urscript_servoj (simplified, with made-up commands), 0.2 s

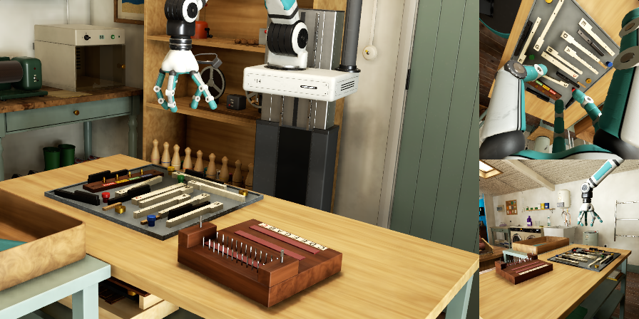R joints 7 29 97 0 54 20, 611 -70 1070, 0 0 -100, 89 -46 -1, 58, tips 0 -45 147, 113 -36 129, 19 27 147, -20 27 147, -113 -36 129. Torso joints 773. Base. Camera 1944 793 1358, -86 -43 -26, -46 89 5
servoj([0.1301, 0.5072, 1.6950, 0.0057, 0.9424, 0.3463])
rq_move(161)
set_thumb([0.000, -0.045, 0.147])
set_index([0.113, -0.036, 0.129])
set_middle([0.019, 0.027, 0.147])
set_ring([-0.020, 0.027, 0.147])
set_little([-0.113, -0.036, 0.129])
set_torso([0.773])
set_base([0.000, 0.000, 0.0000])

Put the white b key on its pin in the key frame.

servoj([0.1324, 0.5489, 1.6564, -0.0001, 0.9322, 0.6353])
rq_move(194)
set_thumb([0.000, -0.034, 0.146])
set_middle([0.012, 0.017, 0.146])
set_ring([-0.013, 0.017, 0.146])
